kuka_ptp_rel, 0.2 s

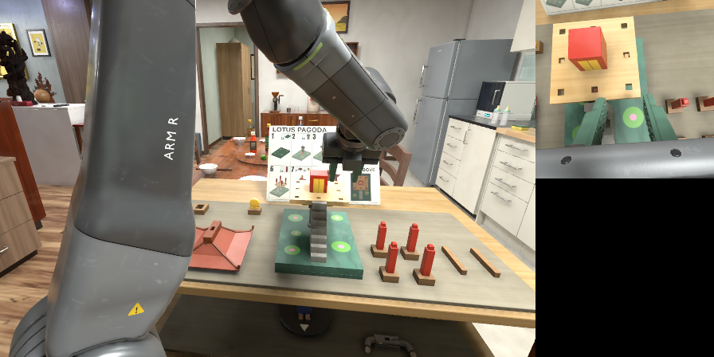R joints 48 24 97 -140 -40 -74, 516 -290 1087, 57 -1 -82, -1 -100 0, 40. Torso joints 473. Base. Camera -97 -183 1299, 93 11 -34, 11 -99 0

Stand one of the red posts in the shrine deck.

PTP_REL {A1 5.47, A2 0.76, A3 2.18, A4 2.59, A5 -1.02, A6 -8.00}
